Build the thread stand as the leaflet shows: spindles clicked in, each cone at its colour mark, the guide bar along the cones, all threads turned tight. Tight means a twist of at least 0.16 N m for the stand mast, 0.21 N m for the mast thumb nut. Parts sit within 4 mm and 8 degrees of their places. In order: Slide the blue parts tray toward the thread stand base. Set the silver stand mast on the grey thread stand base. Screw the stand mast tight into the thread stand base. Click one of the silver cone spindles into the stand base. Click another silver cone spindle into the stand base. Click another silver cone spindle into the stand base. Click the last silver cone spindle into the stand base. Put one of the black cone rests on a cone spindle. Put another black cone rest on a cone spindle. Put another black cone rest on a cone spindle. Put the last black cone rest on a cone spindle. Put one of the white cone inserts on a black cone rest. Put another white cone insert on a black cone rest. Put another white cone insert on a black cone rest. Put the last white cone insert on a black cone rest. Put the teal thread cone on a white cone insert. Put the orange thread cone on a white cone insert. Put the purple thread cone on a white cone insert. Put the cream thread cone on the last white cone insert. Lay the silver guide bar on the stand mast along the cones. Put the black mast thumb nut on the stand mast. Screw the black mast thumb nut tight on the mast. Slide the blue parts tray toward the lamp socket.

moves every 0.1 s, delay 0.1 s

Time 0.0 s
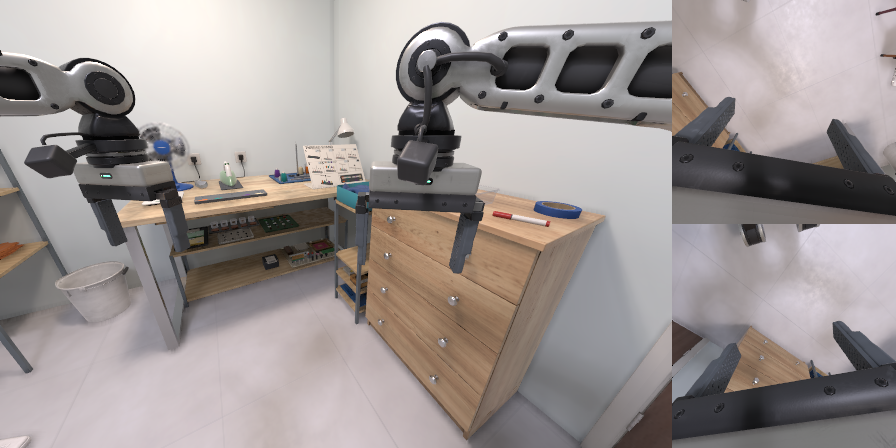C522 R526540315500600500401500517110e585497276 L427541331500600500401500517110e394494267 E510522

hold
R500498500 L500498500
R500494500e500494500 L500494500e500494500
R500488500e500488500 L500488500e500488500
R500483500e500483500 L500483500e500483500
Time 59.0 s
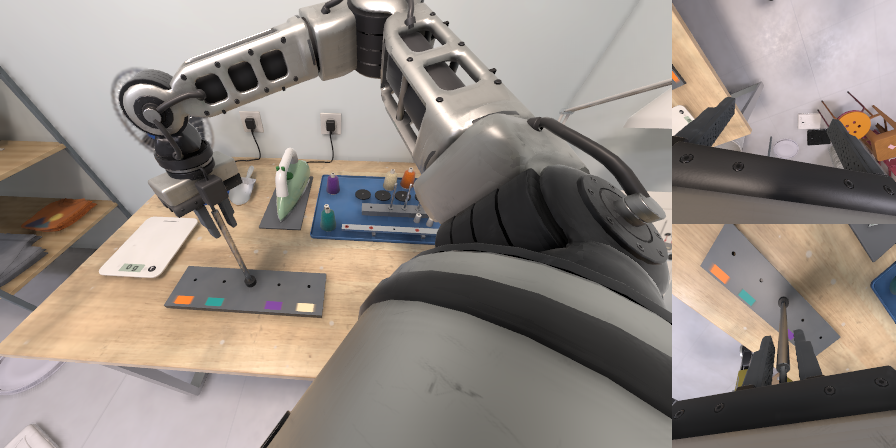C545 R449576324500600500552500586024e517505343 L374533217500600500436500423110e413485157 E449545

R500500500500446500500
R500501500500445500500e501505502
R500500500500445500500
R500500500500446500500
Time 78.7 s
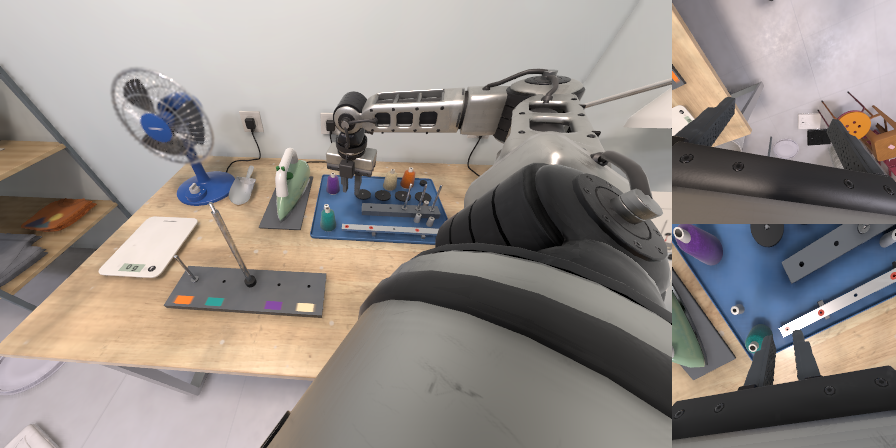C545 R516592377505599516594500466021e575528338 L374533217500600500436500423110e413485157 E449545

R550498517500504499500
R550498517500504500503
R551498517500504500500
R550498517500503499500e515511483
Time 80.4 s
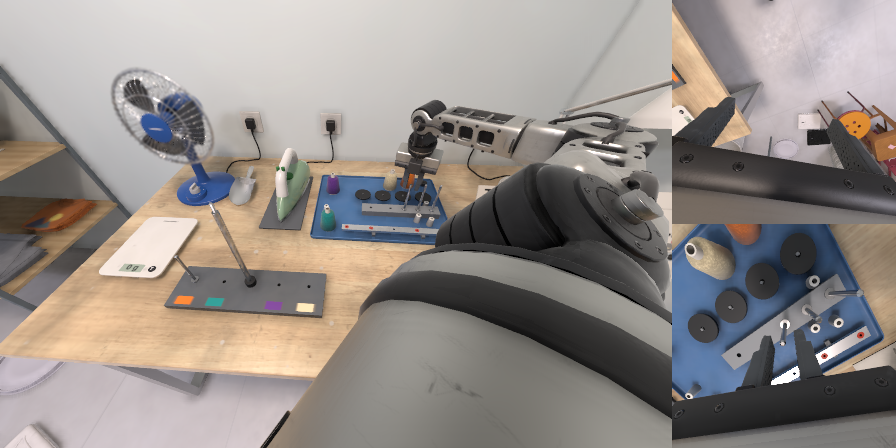C545 R560602392508598515589499455024e592538322 L374533217500600500436500423110e413485157 E449545

hold
hold
R500499500500500500475
hold
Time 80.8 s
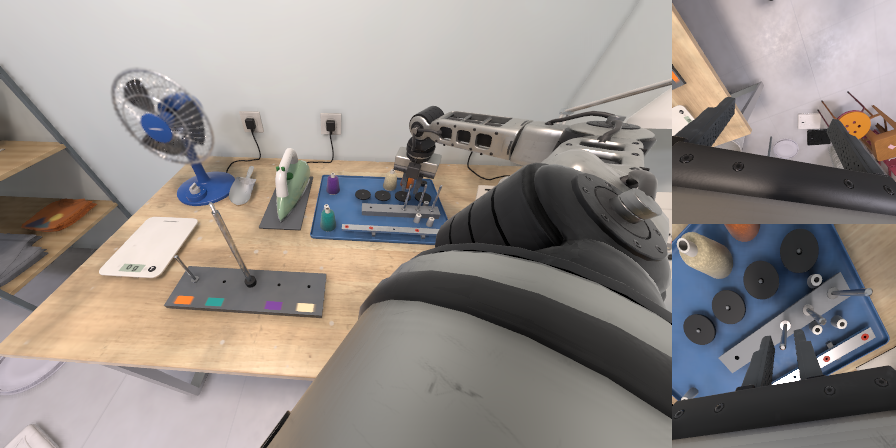C545 R560604392508598516589500455024e592538322 L374533217500600500436500423110e413485157 E449545

R500500500
hold
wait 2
R500488500
R499475499e502503497
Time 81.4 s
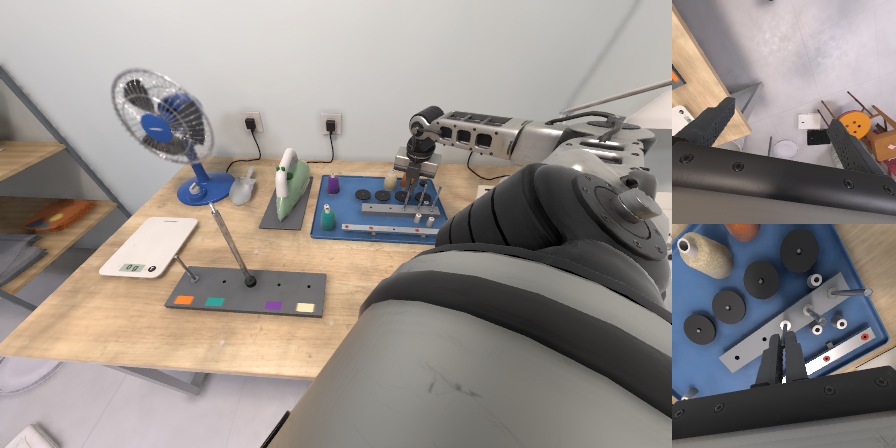C545 R560603392508598515589499455005e592538322 L374533217500600500436500423110e413485157 E449545

R492467495e501504498
R482464491e499501501
R469471484500501500500
R458481478
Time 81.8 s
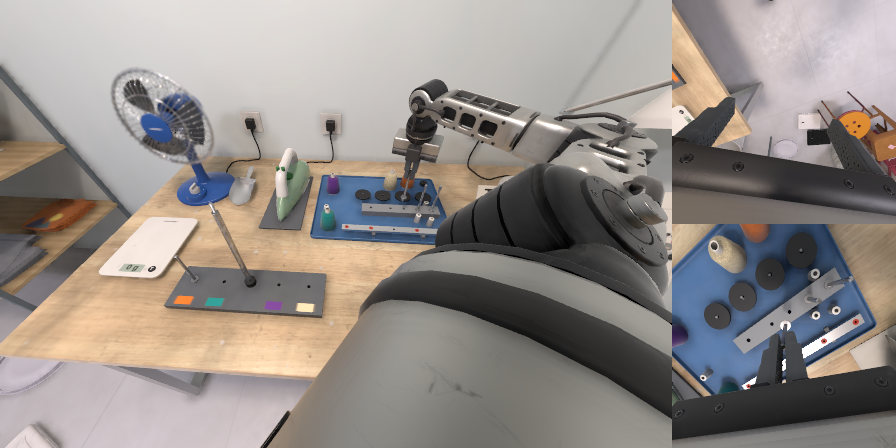C545 R554588389508598516589500455005e592539322 L374533217500600500436500423110e413485157 E449545

R453487476499501500500
R453489475
R453490475499501501500
R452489475500502501500
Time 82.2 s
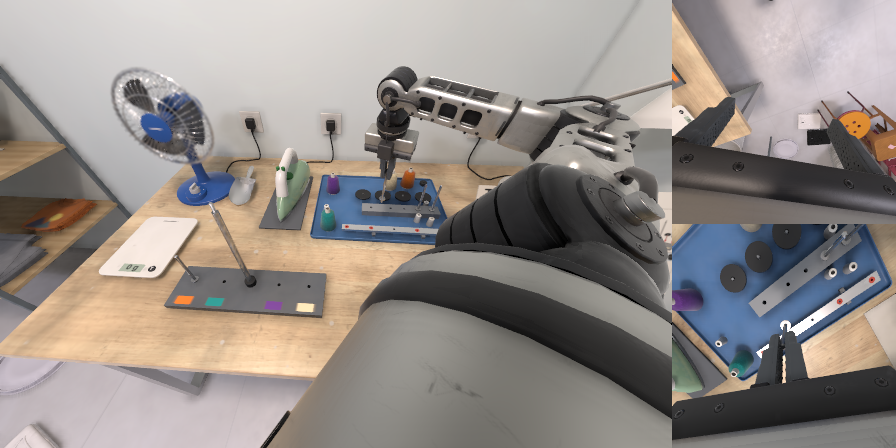C545 R534583378509598515589500454005e588535327 L374533217500600500436500423110e413485157 E449545

R452489475
R452490474500501500500
R452490474499501500500
R452489475499501500500e464479520
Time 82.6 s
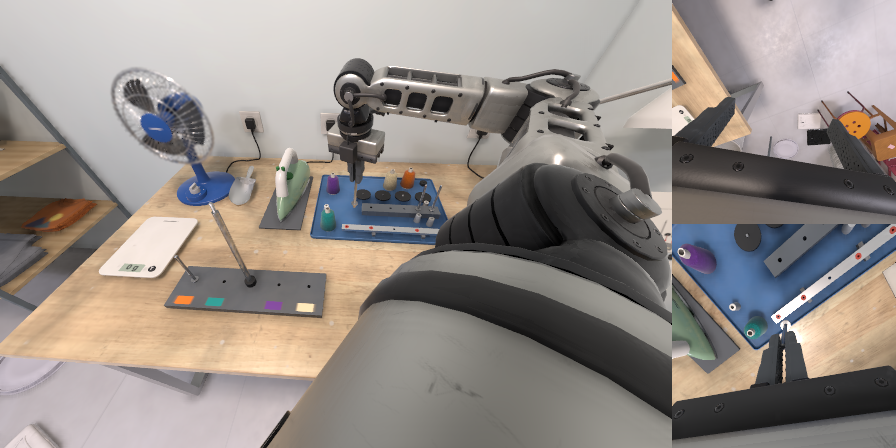C545 R512578367509598516588500452005e578529336 L374533217500600500436500423110e413485157 E449545

R453489475e462476518
R453488476500502501500
R453489475
R452489475500501500500
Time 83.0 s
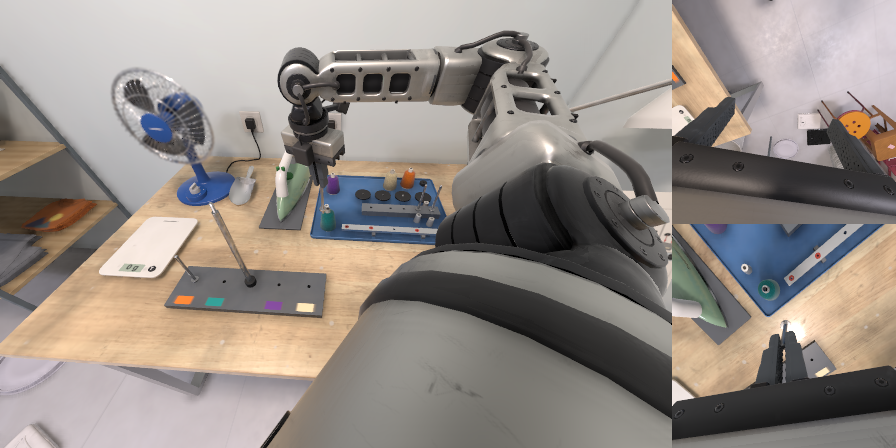C545 R491573356509598515586500450005e561519344 L374533217500600500436500423110e413485157 E449545

R452489475500501500500
R452490475
R452490475500501501500
R452489475500502501500e450485494
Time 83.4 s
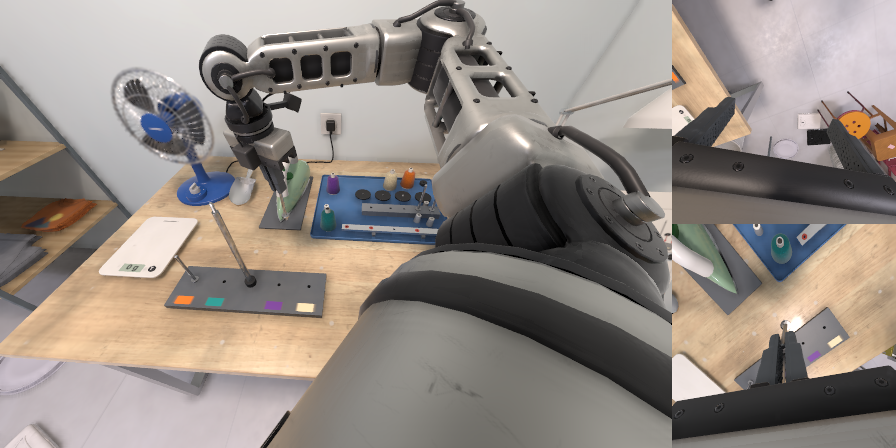C545 R470568345510598515586499449005e539512347 L374533217500600500436500423110e413485157 E449545

R453489475e450486490
R453489475500501500500e451489487
R453492475500501500500
R453498475500501501500
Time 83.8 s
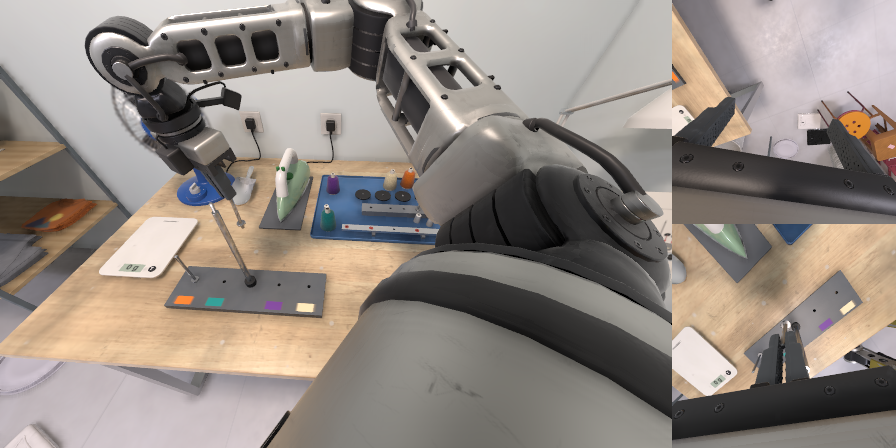C545 R449564334510598515584499447005e516506343 L374533217500600500436500423110e413485157 E449545

R459513479500501501500
R468529483500501501500
R482543491
R493551497
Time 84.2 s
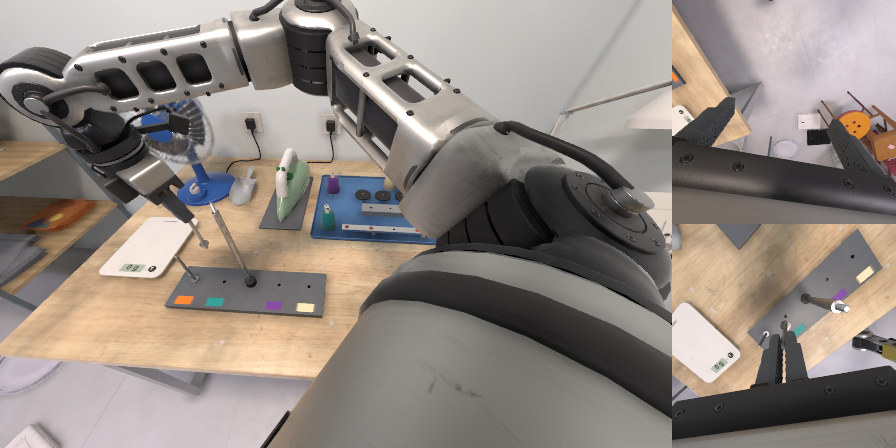C545 R432572325510598514584500445005e498509336 L374533217500600500436500423110e413485157 E449545

R499554500500501500500
R500551500
R500540500
R501527500
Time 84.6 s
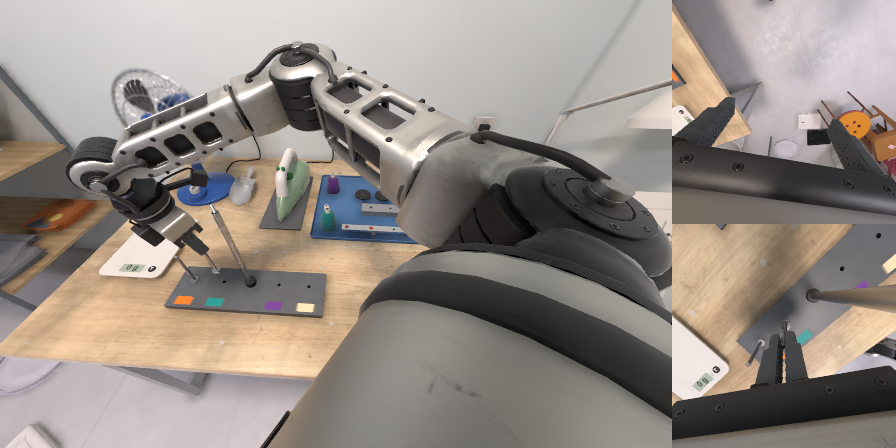C545 R432595325510598514583499444005e493520336 L374533217500600500436500423110e413485157 E449545

R501514501
hold
R500500500
hold
R500500500
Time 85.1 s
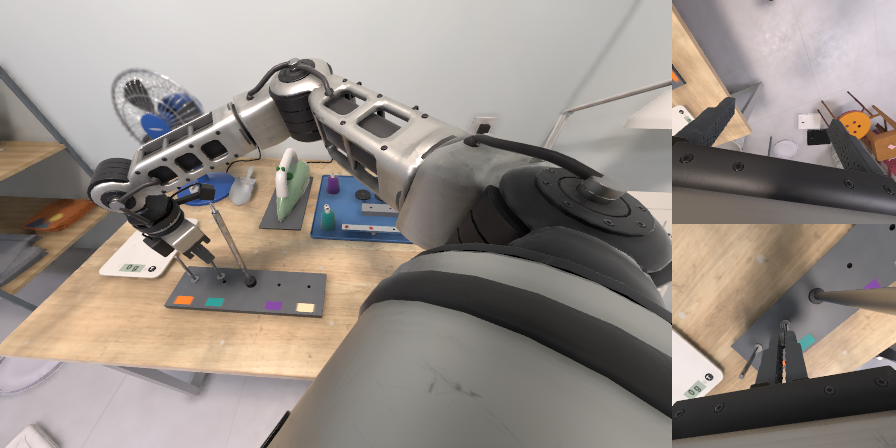C545 R432600325510598514583500444005e492524336 L374533217500600500436500423110e413485157 E449545

R500503500
R500506499
R500508499
R499507500
R500504500
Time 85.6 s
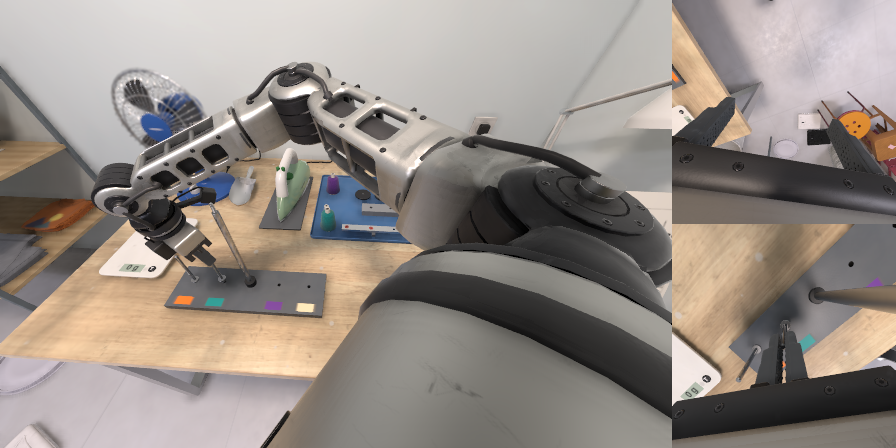C545 R432602325510598514583500444005e492525336 L374533217500600500436500423110e413485157 E449545

hold
hold
R500500500
R500501500
R500505500
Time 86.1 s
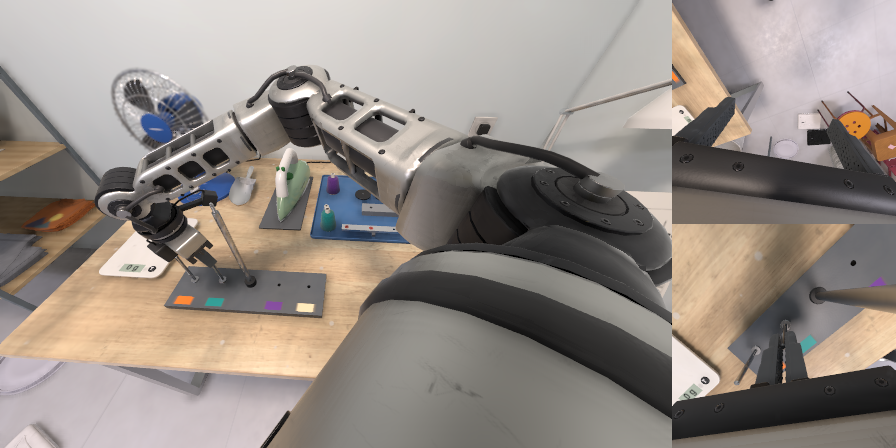C545 R432603325510598514583500444005e492526336 L374533217500600500436500423110e413485157 E449545

R500509500
R500511500
R500512500
R500513500
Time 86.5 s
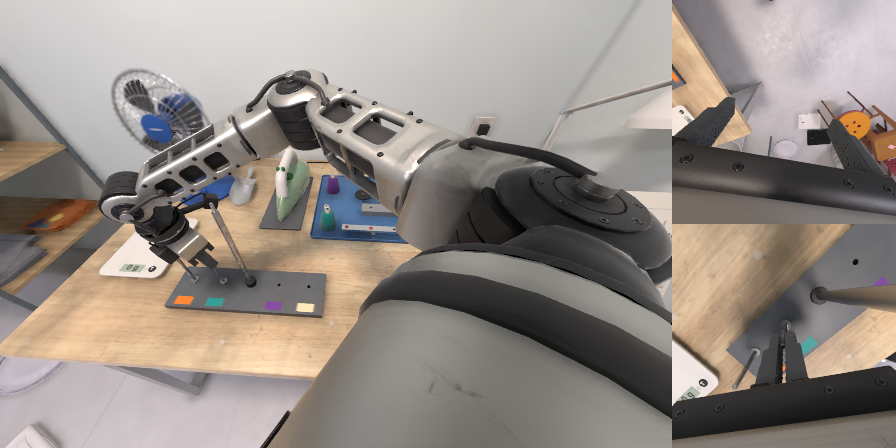C545 R431605325510598515583500444005e491527336 L374533217500600500436500423110e413485157 E449545

hold
R500507500
R500502500
R500498500
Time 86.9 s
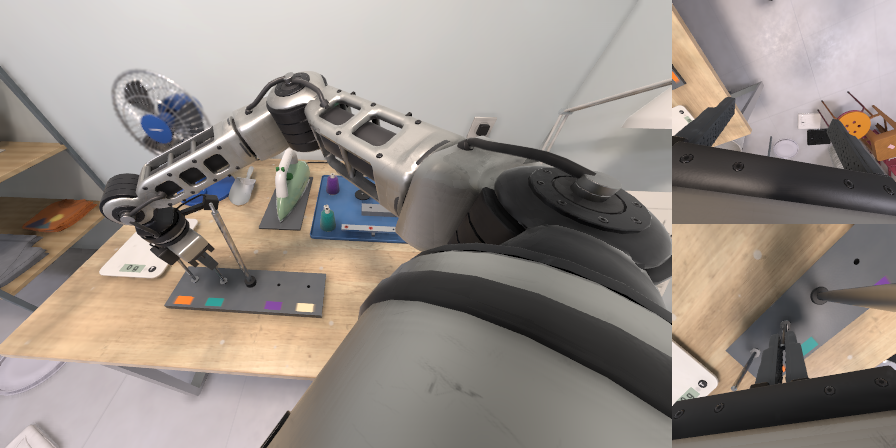C545 R431606325510598515583500444005e491527336 L374533217500600500436500423110e413486157 E449545

R500495500
Re501493500
hold
hold
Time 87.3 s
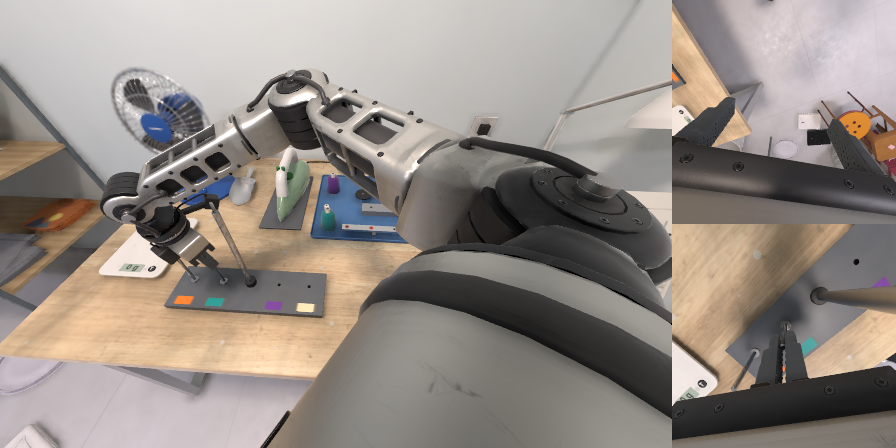C545 R432606325510598514583500444005e492526335 L374533217500600500436500423110e413485157 E449545

hold
R500494499500500500516
hold
hold
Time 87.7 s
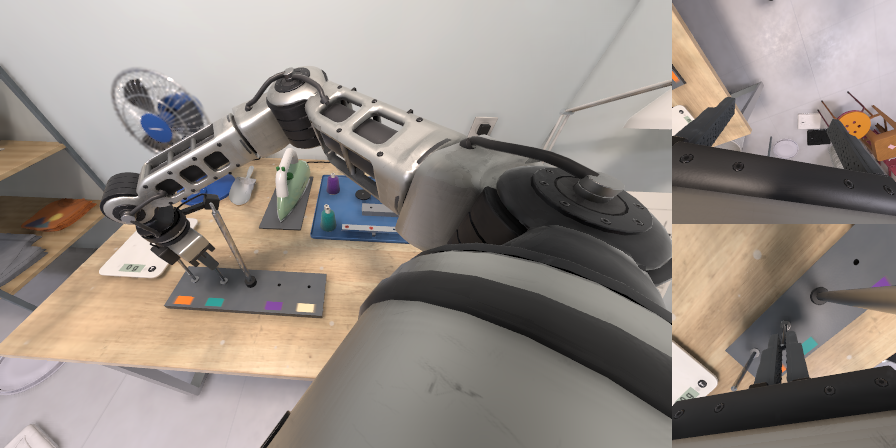C545 R432605325510598515583500444020e491526335 L374533217500600500436500423110e413485157 E449545

hold
hold
R500502500
hold
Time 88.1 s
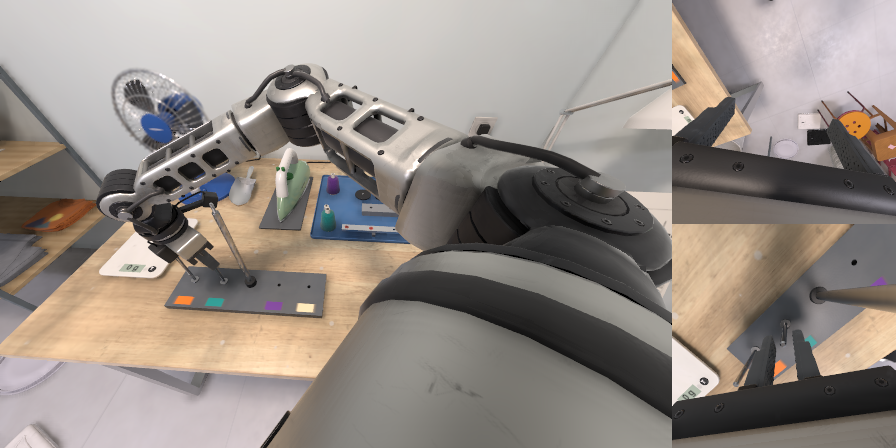C545 R432604325510598514583500444021e491525335 L374533217500600500436500423110e413485157 E449545

hold
hold
R500488500
R500473500
R500460500
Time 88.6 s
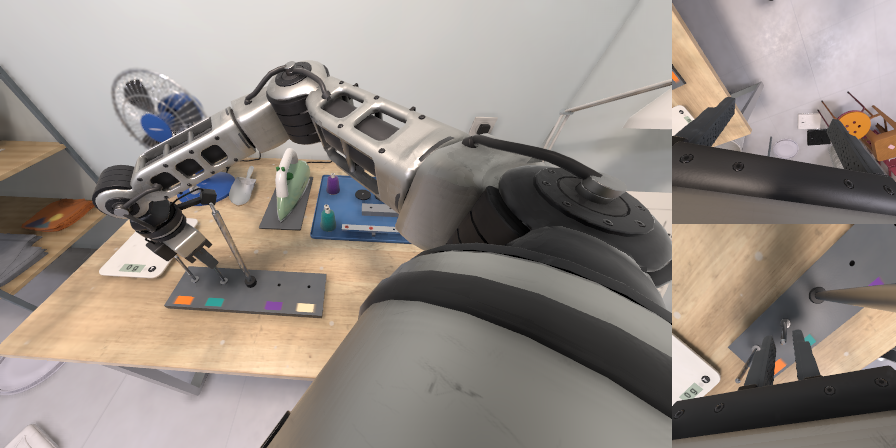C545 R431601325510598514583500444021e492525335 L374533217500600500436500423110e413485157 E449545

R501453500
R500448500
R500448500500500500500
R502448502
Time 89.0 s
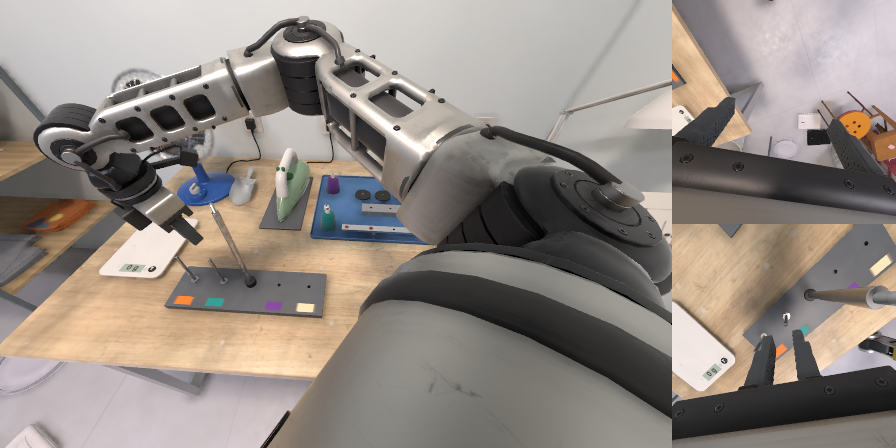C545 R431579325510598514583500445021e494515336 L374533217500600500436500423110e413485157 E449545

R507450505
R518460511500498500500
R529472517500496500500
R538488523500495500500
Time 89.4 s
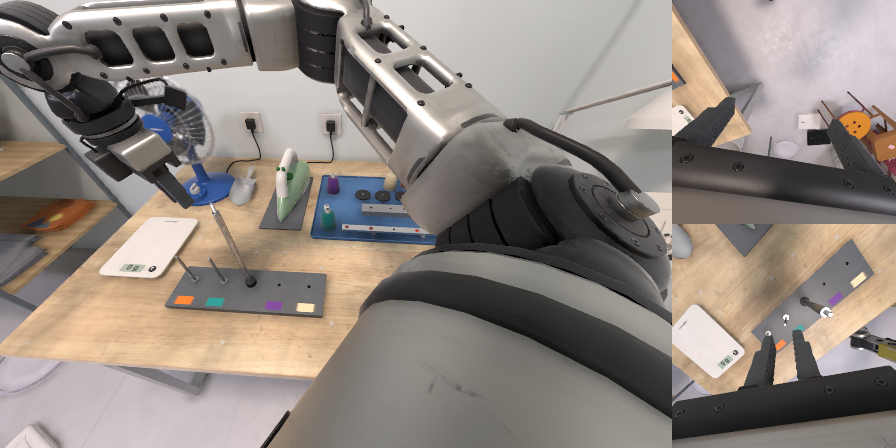C545 R437560328509598515584500446021e501505337 L374533217500600500436500423110e413485157 E449545

R542502526500494499500
R544510527500494499500
R544511526500495500500e548508513
R544511526500495500500e548509509
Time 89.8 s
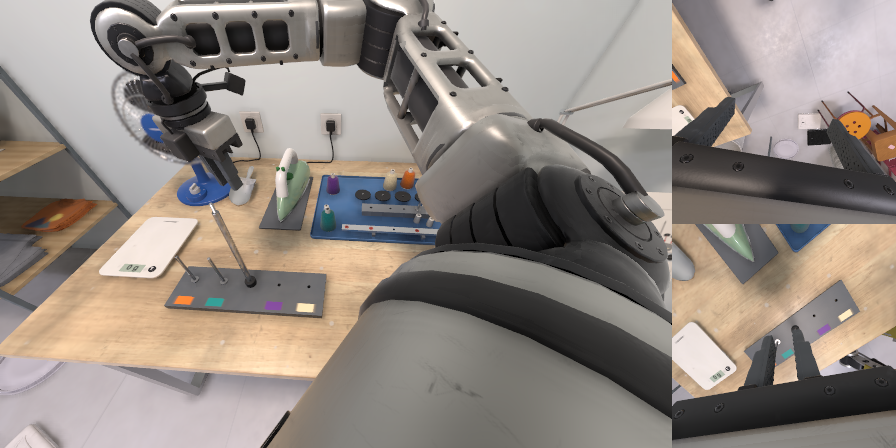C545 R456561339508598516589500454021e520506344 L374533217500600500436500423110e413485157 E449545

R544511526500494499500e547512506
R544512526500494499500e547514503
R544512527500494499500
R544512527500495500500
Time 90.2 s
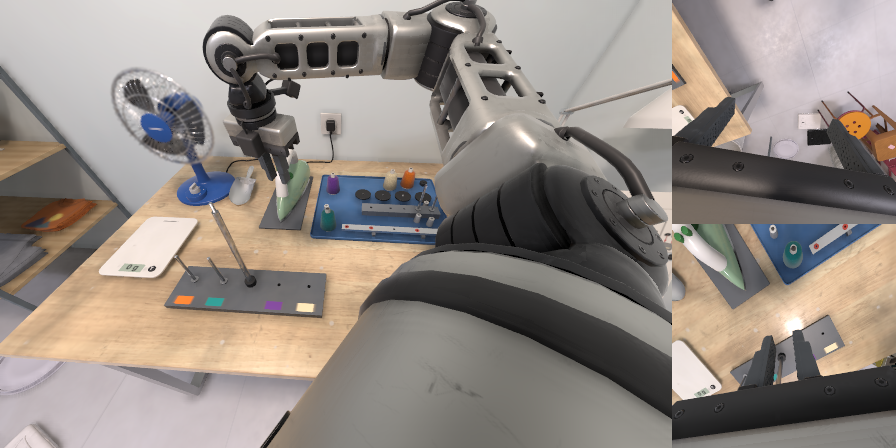C545 R475565351506598516592500462021e541511347 L374533217500600500436500423110e413485157 E449545

R544511526500495500500
R544511526500494499500
R544511527500494499500
R544512527500495500500
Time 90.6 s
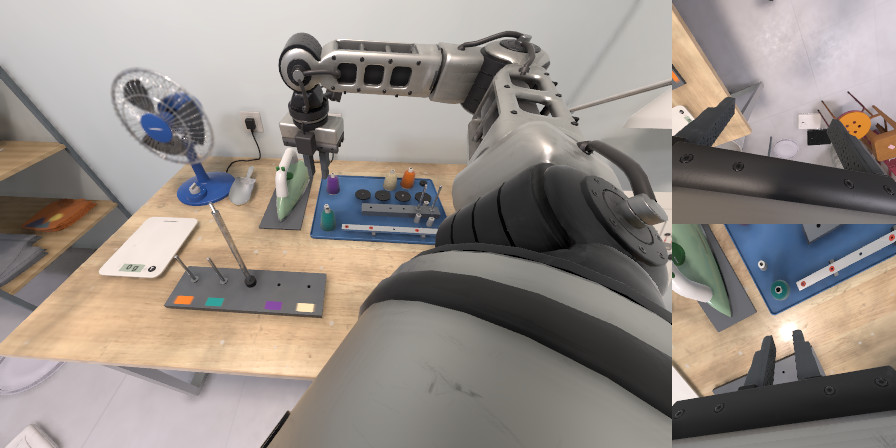C545 R495570363505599516595500470021e561520344 L374533217500600500436500423110e413485157 E449545

R544511526500495500500
R543511526501494499500
R543511526501494499500
R544512526500495500500
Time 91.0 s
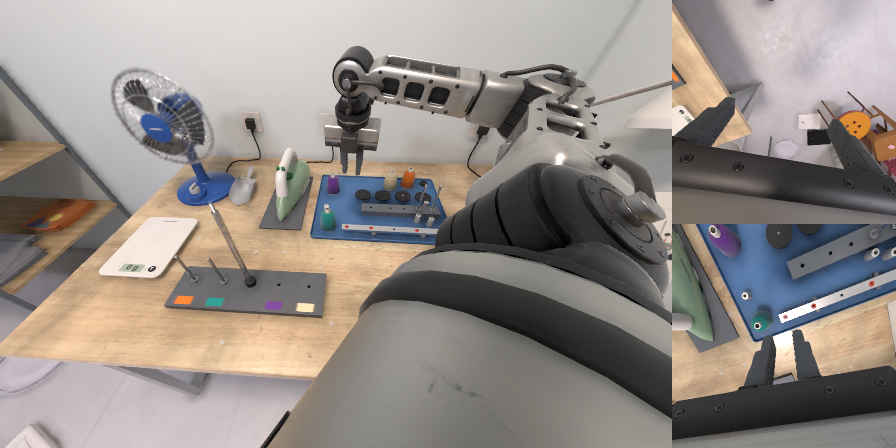C545 R515576374504598517598500478021e577528337 L374533217500600500436500423110e413485157 E449545

R544512527500495500500
R544511527500494500500e515513485
R543511527501494500500
R543511526501494500500
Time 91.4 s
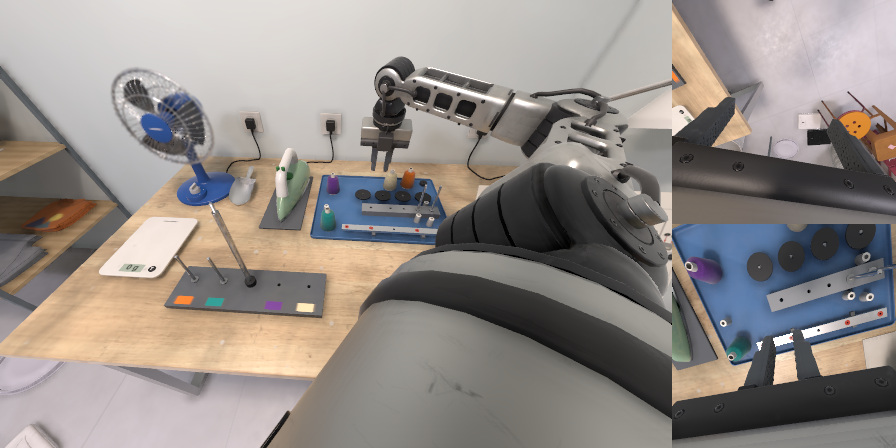C545 R534581386502599517599500487021e586534329 L374533217500600500436500423110e413485157 E449545

R544511526500494499503
R544511526500494499500
R544512525501494500500
R543513521501494500500e503504496
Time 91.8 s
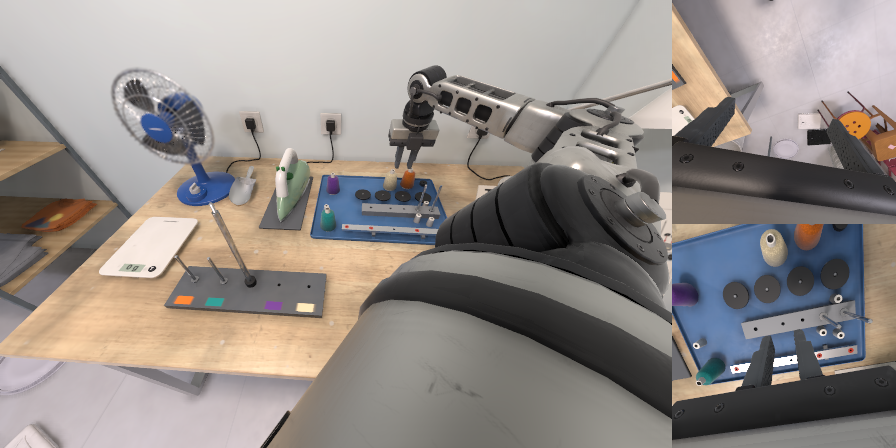C545 R554586397501599517600500496024e589536326 L374533217500600500436500423110e413485157 E449545

R541513513500494500500e504506494
R531513495500495500500e510511487
R521513478501496499500
R510510474501497499500
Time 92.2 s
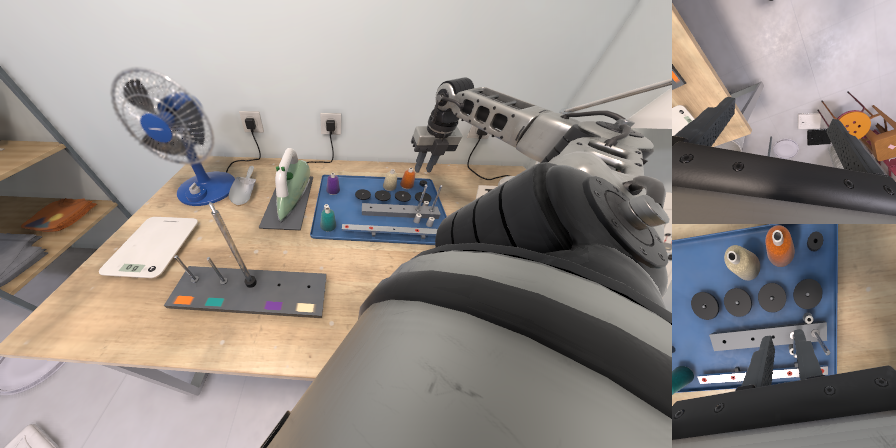C545 R570592399499599517600500504024e592538322 L374533217500600500436500423110e413485157 E449545

R503507477500498500500
R499503487
hold
hold
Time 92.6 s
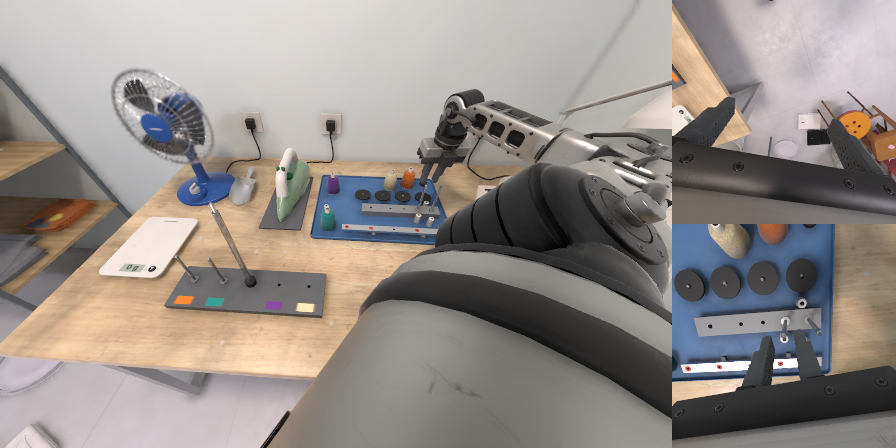C545 R571594391499598518600500507024e597542314 L374533217500600500436500423110e413485157 E449545

hold
R500510500
R500520500
R500522501
R500519501e499504500
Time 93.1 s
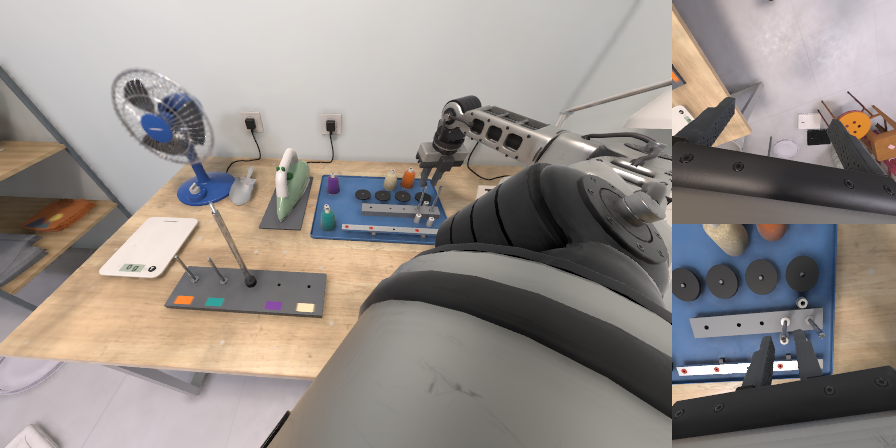C545 R571599391499599517600500506024e597542314 L374533217500600500436500423110e413485157 E449545

R500511500
hold
R500500500
R500500500500500500475
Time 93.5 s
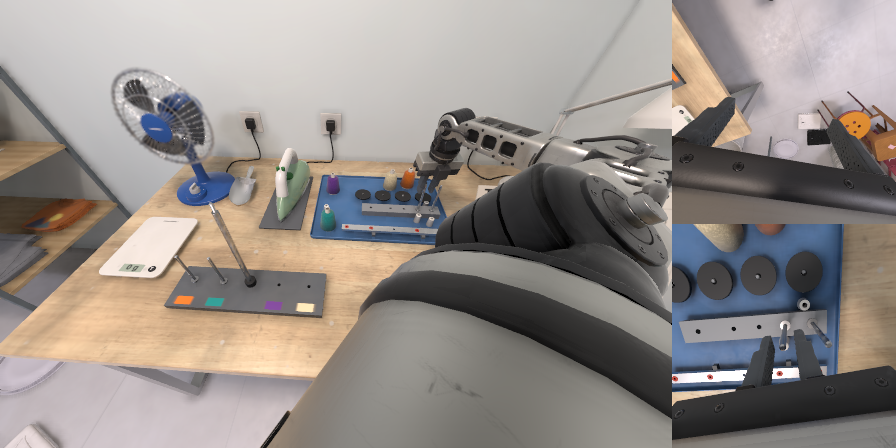C545 R571604391499599517600500506024e597543314 L374533217500600500436500423110e413485157 E449545

hold
hold
hold
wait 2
R498490499
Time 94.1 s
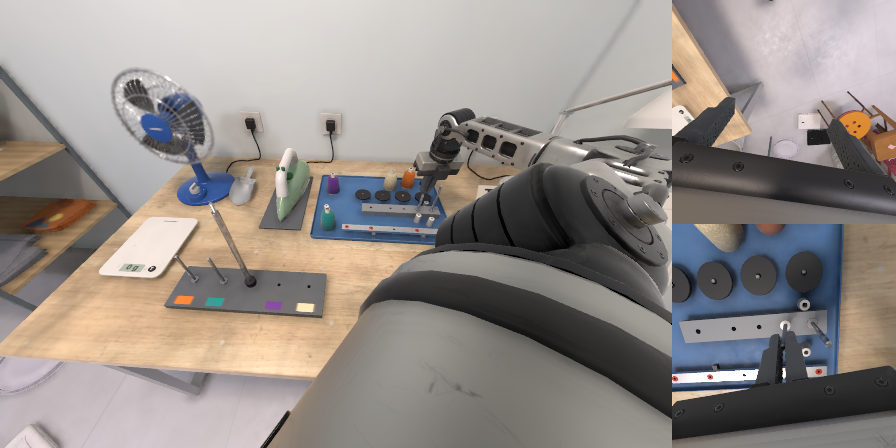C545 R571604391499599517600500506005e597543314 L374533217500600500436500423110e413485157 E449545

R493482496
R481484488500498500500
R469490480500496500500e503503494
R461493474500495500500e502503496
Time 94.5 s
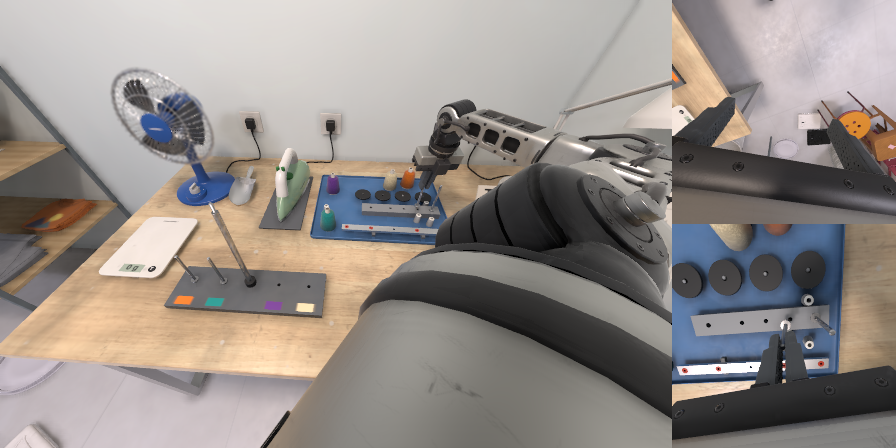C545 R567598389499598517600500508005e597542313 L374533217500600500436500423110e413485157 E449545

R456494471499495500500
R455496469499495500500
R454497469499495501500e497497506
R454498469499494501500e494498510
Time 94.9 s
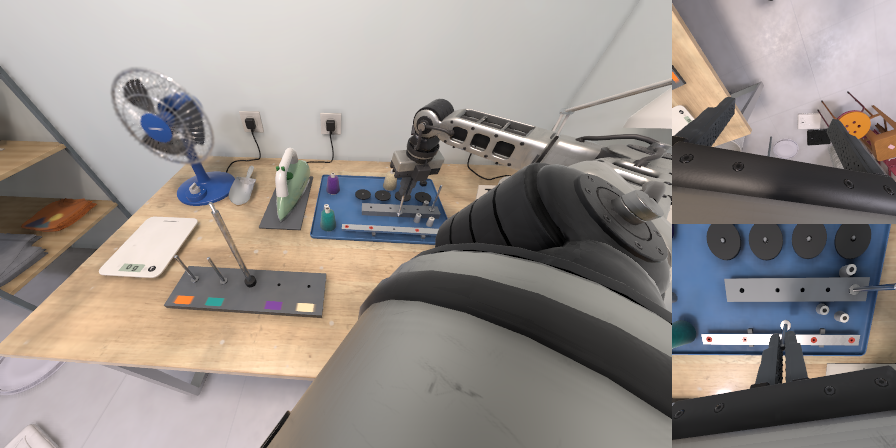C545 R549596376498598518599499515005e598542313 L374533217500600500436500423110e413485157 E449545

R453499470500494500500e490496516
R454501470500494500500e487492520
R454501470499494501500e484489523
R454501469499494501500e478486527
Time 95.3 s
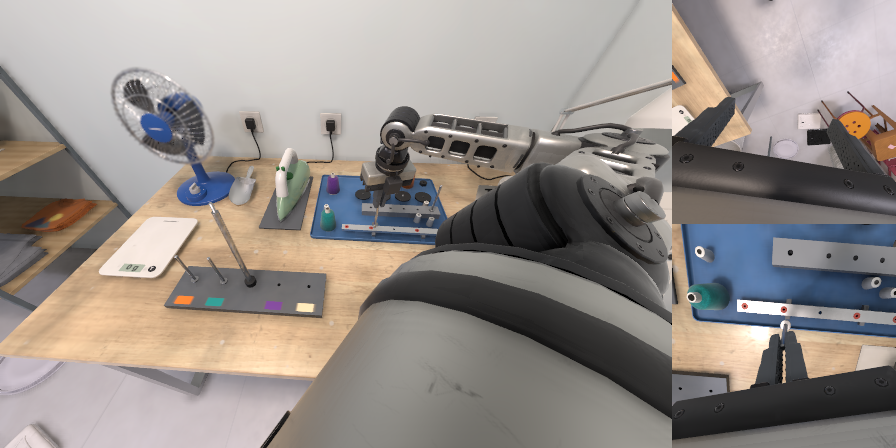C545 R526595361496598517597499525005e592538322 L374533217500600500436500423110e413485157 E449545

R454500470500494500500
R454500470500494500500
R454501469499494501500
R454502469499495501500
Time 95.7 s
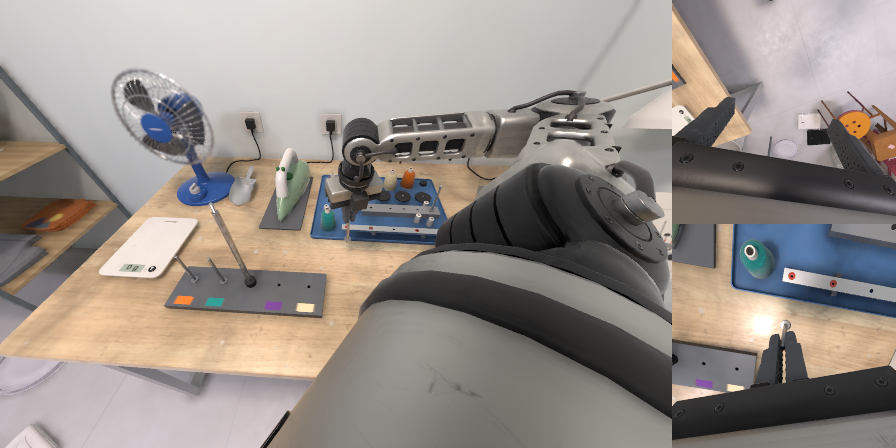C545 R505596348495598517594499533005e577529337 L374533217500600500436500423110e413485157 E449545

R454502470500495500500
R454503470500495500500
R455504469500496501500
R456505470500497501500
